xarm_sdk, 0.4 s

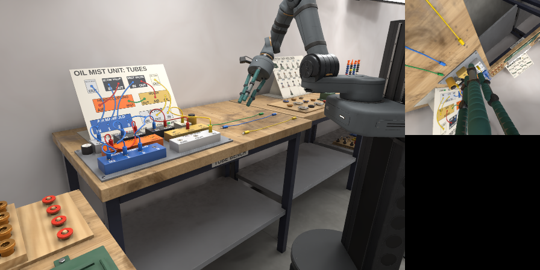R 464 -108 956, 42 55 -73, -77 64 4, 28. Base. Camera 566 995 1184, 6 -94 -33, -100 -7 0
arm.set_servo_cartesian([463.7, -107.9, 955.6, 176.7, 43.3, -132.0])
arm.set_gripper_position(183)
base.move(0.0, 0.0, 0.0)

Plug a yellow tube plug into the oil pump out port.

arm.set_servo_cartesian([436.6, -112.9, 915.2, 160.3, 48.3, -156.2])
base.move(0.1, 0.0, 0.0)
